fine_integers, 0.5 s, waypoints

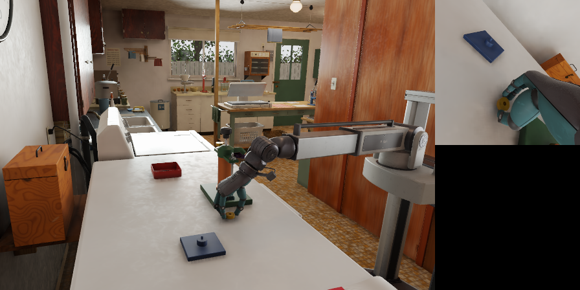R 844 274 959, 0 -8 -100, 99 14 -1, 31, tips 15 25 122, 24 71 123, 7 70 122, -8 31 78, -18 32 70. Base. Camera 1054 1158 1414, -18 -95 -25, -98 18 2
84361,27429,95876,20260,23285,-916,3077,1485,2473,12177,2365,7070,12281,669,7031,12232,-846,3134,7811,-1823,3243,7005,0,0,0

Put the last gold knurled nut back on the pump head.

84348,27419,95559,20265,23282,-905,909,1565,3607,11929,2287,6566,12214,560,6598,12171,-845,3034,7411,-1613,3124,6569,-5,-4,0
